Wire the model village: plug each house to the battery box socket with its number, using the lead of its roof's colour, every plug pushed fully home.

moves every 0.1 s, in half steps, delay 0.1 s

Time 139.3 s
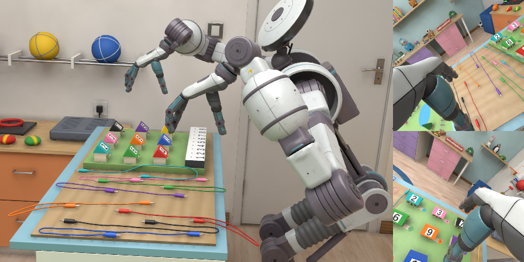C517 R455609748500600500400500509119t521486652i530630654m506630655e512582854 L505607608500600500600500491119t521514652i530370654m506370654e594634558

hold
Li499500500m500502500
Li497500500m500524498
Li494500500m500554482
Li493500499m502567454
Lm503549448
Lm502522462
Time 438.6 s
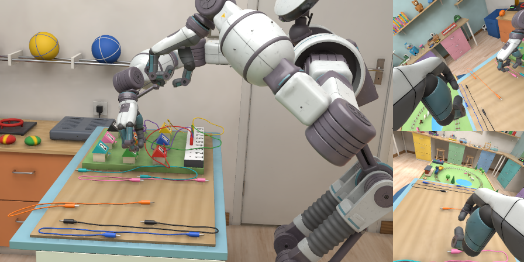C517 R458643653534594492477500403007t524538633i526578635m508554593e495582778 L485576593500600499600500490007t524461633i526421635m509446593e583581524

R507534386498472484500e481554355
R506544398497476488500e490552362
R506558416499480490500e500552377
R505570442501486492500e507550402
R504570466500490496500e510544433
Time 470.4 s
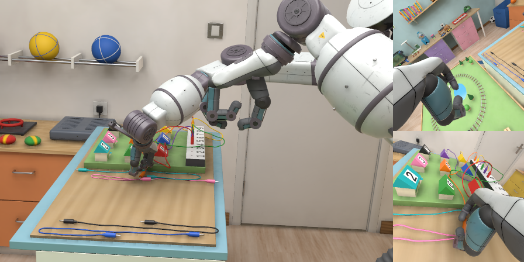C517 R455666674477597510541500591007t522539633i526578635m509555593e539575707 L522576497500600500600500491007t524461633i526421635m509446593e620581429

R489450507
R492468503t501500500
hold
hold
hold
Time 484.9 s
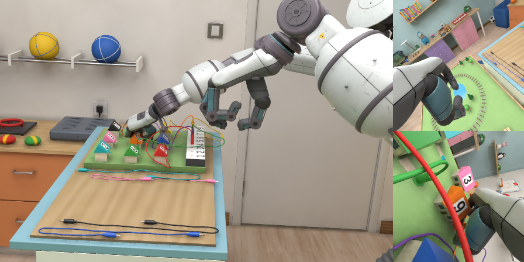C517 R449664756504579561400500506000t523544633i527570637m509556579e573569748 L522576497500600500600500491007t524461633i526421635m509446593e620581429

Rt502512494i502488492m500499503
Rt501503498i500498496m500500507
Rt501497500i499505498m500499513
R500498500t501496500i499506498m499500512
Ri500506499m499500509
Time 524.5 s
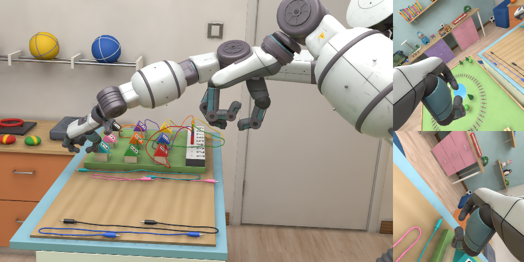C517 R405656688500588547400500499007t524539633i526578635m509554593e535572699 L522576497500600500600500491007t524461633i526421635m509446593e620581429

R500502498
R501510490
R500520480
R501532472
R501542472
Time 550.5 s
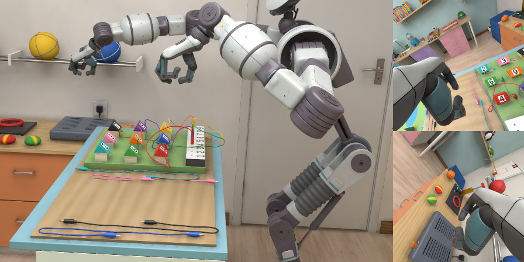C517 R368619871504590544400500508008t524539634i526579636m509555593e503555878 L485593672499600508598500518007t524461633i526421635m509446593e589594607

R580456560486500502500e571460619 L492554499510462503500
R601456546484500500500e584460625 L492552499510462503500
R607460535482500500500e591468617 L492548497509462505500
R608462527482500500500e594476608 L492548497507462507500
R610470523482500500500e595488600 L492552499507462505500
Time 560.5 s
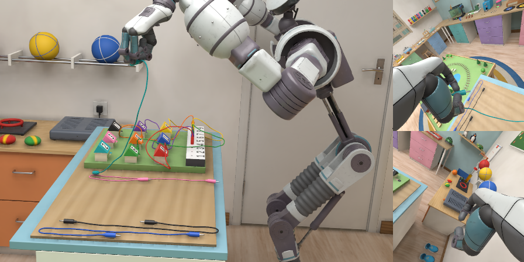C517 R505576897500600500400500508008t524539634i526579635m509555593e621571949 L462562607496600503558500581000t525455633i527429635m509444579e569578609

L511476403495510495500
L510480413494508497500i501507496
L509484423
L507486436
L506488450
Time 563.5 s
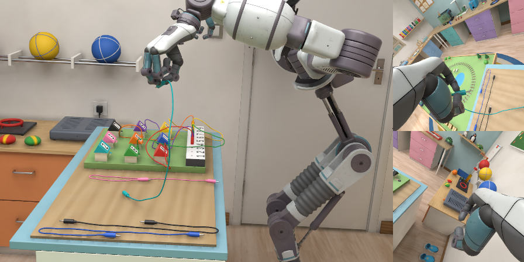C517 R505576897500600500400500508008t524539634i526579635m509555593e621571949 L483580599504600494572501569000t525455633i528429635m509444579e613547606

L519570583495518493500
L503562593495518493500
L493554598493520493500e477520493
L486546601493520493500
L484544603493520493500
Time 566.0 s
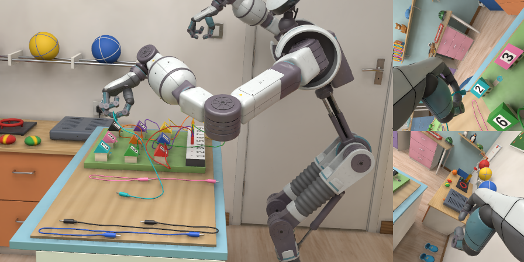C517 R505576897500600500400500508008t524539634i526579635m509555593e621571949 L427631708496585448600500492000t525455633i527429635m509444578e522609644

L459580540496510502500
L478588520498508502500
L493586505e517548508
L500574498
L500558496
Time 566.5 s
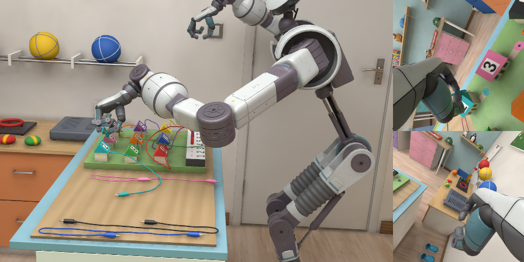C517 R505576897500600500400500508008t524539634i526579635m509555593e621571949 L421651714493584446599500487000t525455633i527429635m509444578e521618650

L500544498t500496498i501505497
L500528500t500497499i501503498
Lm500500501
Lm500500502
hold
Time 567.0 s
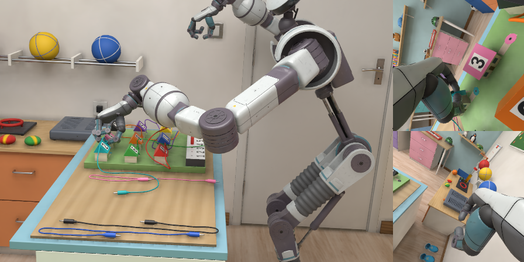C517 R505576897500600500400500508008t524539634i526579635m509555593e621571949 L421657714493584446599500487000t525455633i527429635m509444579e523620650

hold
hold
hold
hold
hold
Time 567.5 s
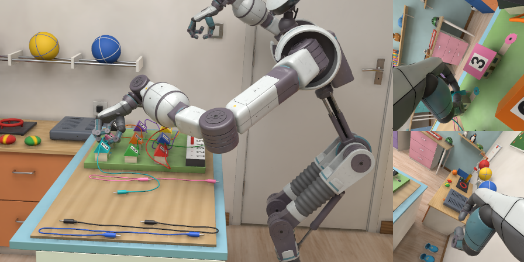C517 R505576897500600500400500508008t524539634i526579635m509555593e621571949 L421657714493584446599500487000t525455633i527429635m509444580e523620650

L505508507
L509516513
L505520511
L498516502
L495514495
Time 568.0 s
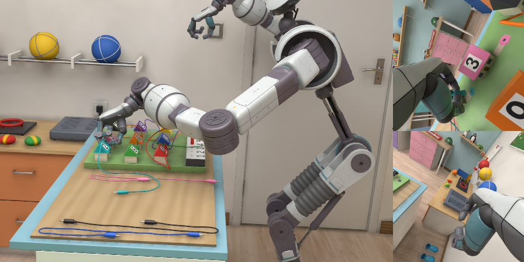C517 R505576897500600500400500508008t524539634i526579635m509555593e621571949 L422660715493584446599500487000t524455633i527429635m509444580e523622650

L495510493
L496508496
L500508500
L502506504
L503502506
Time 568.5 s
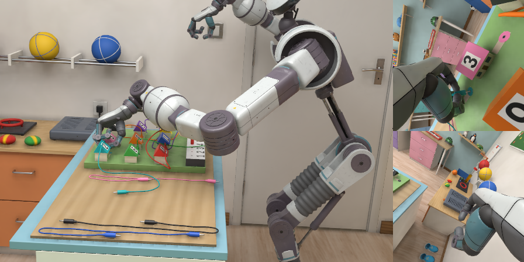C517 R505576897500600500400500508008t524539634i526579635m509555593e621571949 L421662715493584446599500487000t524455633i527429635m509444580e524622651

L503500506i500504498
L503500506t501496498i500505498
L503500508t501495498m500500499
L503500510t501494497i501506497
L503500512t501493497i501507496
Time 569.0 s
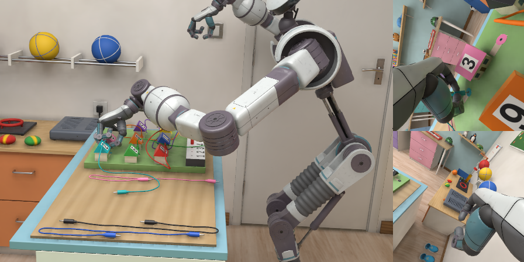C517 R505576897500600500400500508008t524539634i526579635m509555593e621571949 L422662716493584446599500487000t524455633i527428635m509444580e523623651

L503500512t502493497i502508496m500500499
L503500512
L503500510
L503500506
Lt501494497i501507496
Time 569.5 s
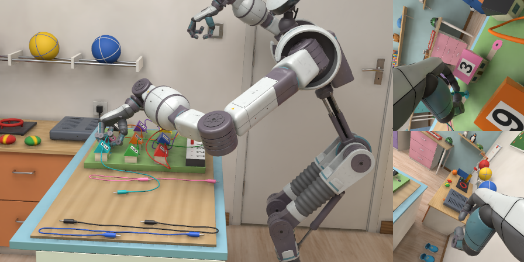C517 R505576897500600500400500508008t524539634i526579635m509555593e621571949 L423661719493584446599500487000t525455633i528428636m509444579e522624653

Lt500496498i500505497
L500502502t500497499i500504498
Lm500500501e496494500
hold
hold
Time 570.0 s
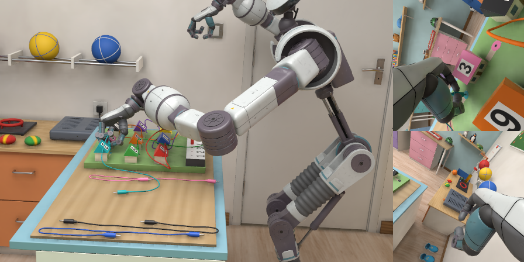C517 R505576897500600500400500508008t524539634i526579635m509555593e621571949 L423662719493584446599500487000t524455633i527428636m509444579e522623653

Lm500500501
Lt501494497i502507496
Lt500493497i501507497
L500504498i501508496m500500499
L502508498t501491496i502509495
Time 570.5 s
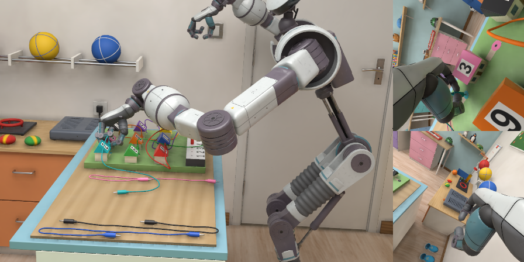C517 R505576897500600500400500508008t524539634i526579635m509555593e621571949 L423662719493584446599500487000t524455633i527428636m509444580e522623653

L502512498t501492497i502508496
L502514500t502491496i502510495m500500499
L500512500t501490495i501511494
Lt502488494i502513493
Lt502487493i502514492
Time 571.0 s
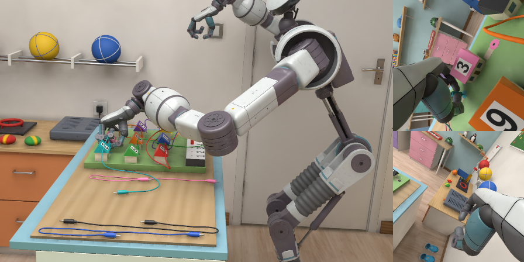C517 R505576897500600500400500508008t524539634i526579635m509555593e621571949 L423663719492584446599500487000t524455633i527428636m509444579e522624653

L502502500t502485492i503515491
L502500500
hold
hold
hold
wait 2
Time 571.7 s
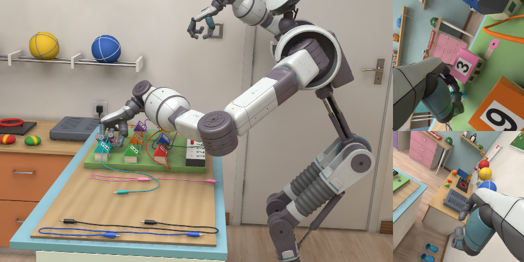C517 R505576897500600500400500508008t524539634i526579635m509555593e621571949 L423663719493584446599500487000t524455633i527428636m509444579e522624653

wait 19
Lt503483491i504518489
Lt504478488i505522486
L502508500t504477487i505523485
L502512500
L502518500
L502520500i505524485
L504516500
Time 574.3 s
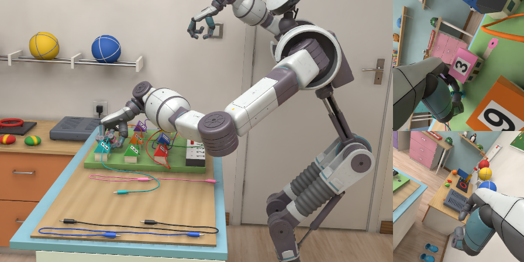C517 R505576897500600500400500508008t524539634i526579635m509555593e621571949 L423664719492584446599501487000t523454633i527427636m509444579e523624653

hold
L502508500
L502500500
hold
hold
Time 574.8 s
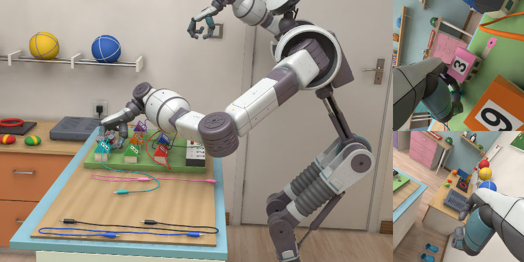C517 R505576897500600500400500508008t524539634i526579635m509555593e621571949 L423665719492584446599500487000t523453632i527427637m509444579e523624653

L502500500
hold
hold
hold
hold
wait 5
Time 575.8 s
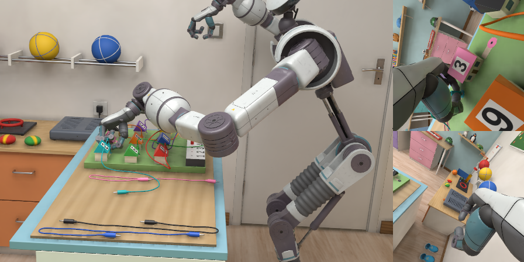C517 R505576897500600500400500508008t524539634i526579635m509555593e621571949 L423665719492584446599501487000t523453633i527427637m509444579e523624653

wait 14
Lt505478487i505525483
Lt504483490i504521486m500500502
Lt503494496i502510493m500500507
Lt501505500i499499497m500503511
Lt501507501i499497498m500502511
Lt501508501i499497498m499500511
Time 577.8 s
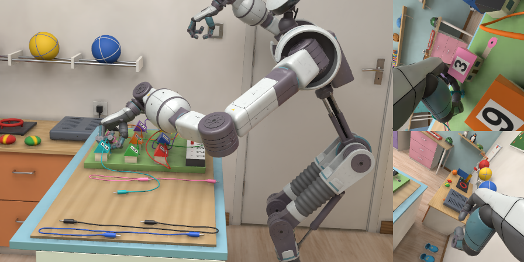C517 R505576897500600500400500508008t524539634i526579635m509555593e621571949 L424665719493584446599500487000t524454632i527426636m509446587e523624653

Lt500505501i499497499m499498508
Lt500501500i500499500m499498506
Lm500498505
L496502496
Li500501500
L496490496m500498503
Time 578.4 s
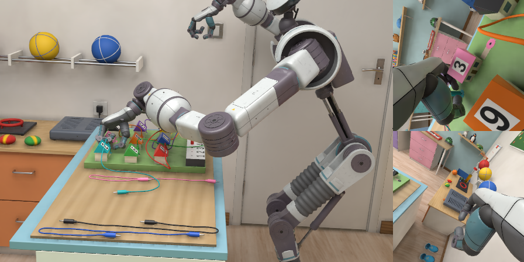C517 R505576897500600500400500508008t524539634i526579635m509555593e621571949 L424664720492584446599501487005t524460633i526423635m509446594e523624653

L495476493
L495464491m500499501
L495462491
L498472496
Lm500500498
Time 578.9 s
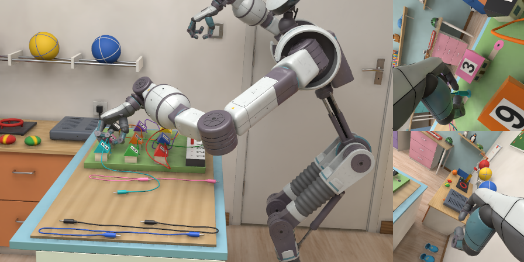C517 R505576897500600500400500508008t524539634i526579635m509555593e620571949 L423658718493584446599500487005t524460633i526423635m509444596e522622652

Lm500501497
hold
hold
L495500493t500498500i500502500e498490496
L491498489t500496500i500505500
Lt500496500
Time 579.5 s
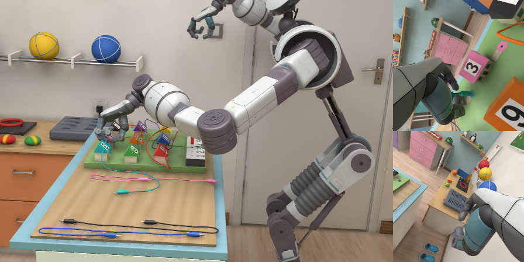C517 R505576897500600500400500508008t524539634i526579635m509555593e621571949 L423657717493584446599500487003t524459633i527425635m509445593e522620651

L498502498t500496500i501505500
L500504500t500497500i501505500
Lt500497500i501505500
Lt500497500i500505500
L500502500t500496500i500505500
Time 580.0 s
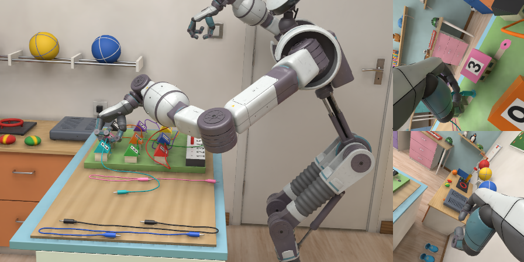C517 R505576897500600500400500508008t524539634i526579635m509555593e621571949 L422657717493584446599500487000t524454633i528432635m509446593e522621651

L502508502i501505499
L504516504t500495500i501505499
L504520504t501497498i501504498m500500499
L504524502t502492496i501509495m500500496
L502526500t504486492i503514491
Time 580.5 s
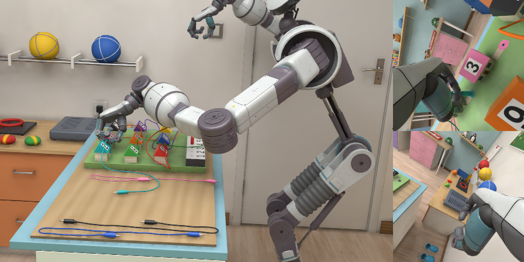C517 R505576897500600500400500508008t524539634i526579635m509555593e621571949 L422658717492584446599501487000t522453633i528434636m509445593e522622652

L502528498t504484492i503515491m500500496
L502532498m500500496
L504534498m500500496
L506530499m500500496
Lm500500496
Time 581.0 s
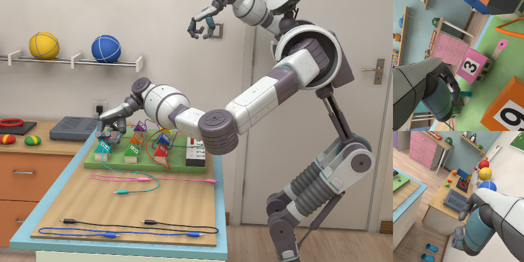C517 R505576897500600500400500508008t524539634i526579635m509555593e621571949 L422660717492584447599502487000t521449631i528435635m509445586e523622652

hold
Lm500500496
hold
L506522499t505490495i502512493
L506512499t504500499i500501497m500501504
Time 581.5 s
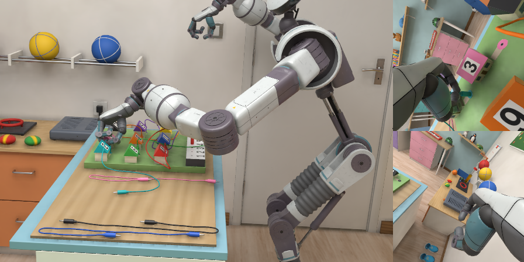C517 R506576897500600500400500508008t524539634i526579635m509555593e621571949 L422660717492584447599502487000t521449631i528435635m509445581e523622652

L506504501t503511502i498489500m500502509
Lt503516504i498485501m500502510
L504496502t504516504i498485502m500499508
L502486504t501508501i499492501
L501476510t500502499i499498500
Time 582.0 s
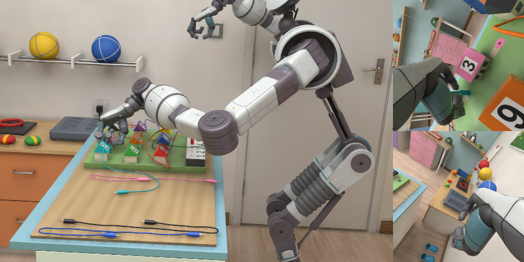C517 R505576897500600500400500508008t524539634i526579635m509555593e621571949 L423660718493584446599500487011t525465634i526419635m509447592e522622652

L502468514i500501500
L501456512502496498500t499496500i500504500e483482508
L501444506504490498500t500496499i500503499m500500499
L502434496508480499500t500499500i500501500m500500501
L506430487514472500500i500501499m500500501
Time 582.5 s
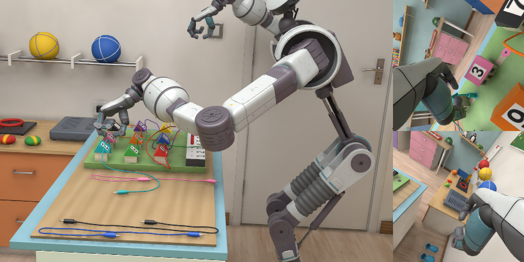C517 R505576897500600500400500508008t524539634i526579635m509555593e621571949 L424649720495585448600500491008t524462633i526421635m509446592e519619654

L509438471518468500500t501496498i501506498m500500498
L517456454518466500500t500501500i500501500m499500500
L523478442516464500500t500499500i500501501e517496474
L525490442516464502500t500501501i500497501m500500501e524500471
L523498444518464504500e528504471
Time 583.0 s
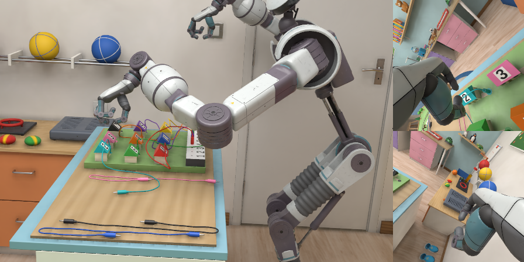C517 R505576897500600500400500508008t524539634i526579635m509555593e621571949 L428638711508592462598500520007t524462633i526423635m508446593e521617650

L520500446517466506500i500499500
L520502448515466506500
L522502450515466506500
L522502452515466508500
L520500450515464510500
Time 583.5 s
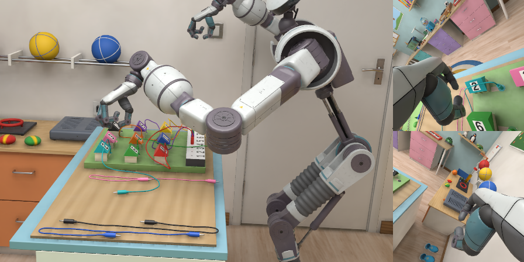C517 R505576897500600500400500508008t524539634i526579635m509555593e621571949 L434638698511597480588500548007t524462633i527422635m509446593e529620643

L520502452513464510500
L519502454513466510500
L519504454513466512500
L519504454513466514500e535506478
L521506454511464513500e535506478
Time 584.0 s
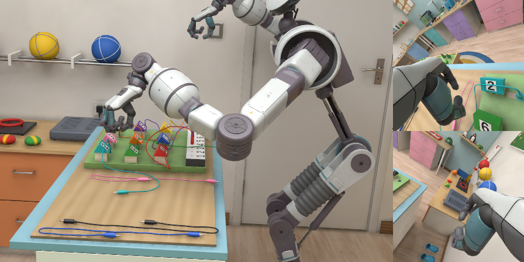C517 R505576897500600500400500508008t524539634i526579635m509555593e621571949 L438639687505600495569500573007t524462633i527422635m509446593e538623638

L521506454509464513500
L521508456509466513500
L519508456508466515500
L519510456508466515500
L519512456506466517500
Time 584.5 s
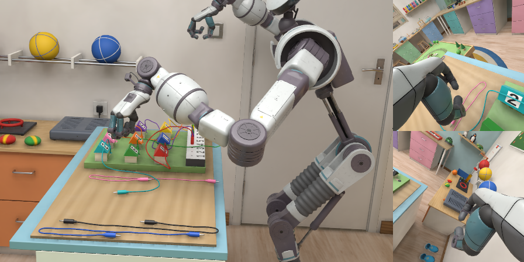C517 R505576897500600500400500508008t524539634i526579635m509555593e621571949 L443640676492600504544500590007t524462633i527422635m509446593e547626633

L521512456504466517500
L521514454504464517500e536510486
L521516454504464517500e536508486
L520518452502464516500
L522520452500466516500
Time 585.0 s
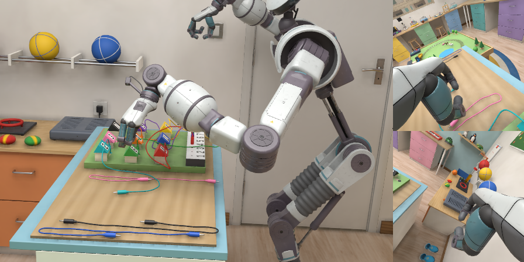C517 R505576897500600500400500508008t524539634i526579635m509555593e621571949 L447643664475597504514500599007t524462633i527422635m509446593e556629630

L522524452500466518500
L522528450498466518500
L522536450498464518500e535518496
L519548454496464518500e532520500
L517562458496466516500
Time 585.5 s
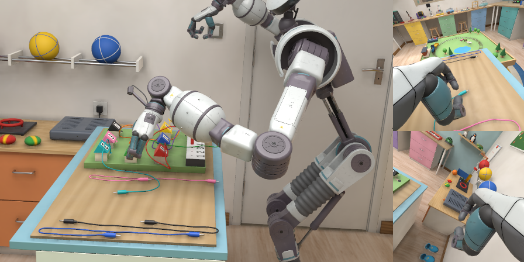C517 R505576897500600500400500508008t524539634i526579635m509555593e621571949 L452650651460592494484499599007t524462633i527422635m509446593e566633629

L514570467494472513500
L510570479495480509500
L505560491
L502548496e509514507
L500530498500498500500e506506503
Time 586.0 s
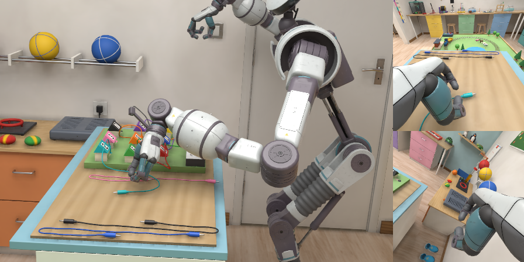C517 R505576897500600500400500508008t524539634i526579635m509555593e621571949 L454666645454588484467500594007t524462633i527422635m509446593e571640632

L500516500
hold
hold
hold
L489504491t500498500i500501500
L480512480t500499500
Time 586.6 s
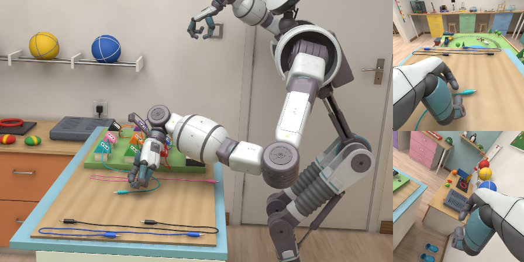C517 R505576897500600500400500508008t524539634i526579635m509555593e621571949 L454669645454588484466500594007t524462633i527422635m509446593e571641632

L475520475t500497499i500503499m500500497
L475522475t500501500i499500500m500500501
L484522484t500499500i500501500m500500499
L493520493t500500501i500500501m500500502
Lt500499500i500501500m500500501
